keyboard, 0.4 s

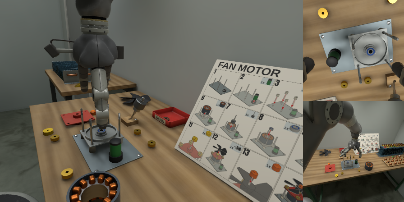R -130 168 425, -1 100 3, -36 -3 93, 133, tips 0 -79 176, 30 122 159, 0 77 178, -30 125 157. Camera 1111, 2 33 94, 100 -5 0

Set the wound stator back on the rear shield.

> d20 f3 s86 k1 e27 x21 thumb 0 7 0 middle 0 -8 0
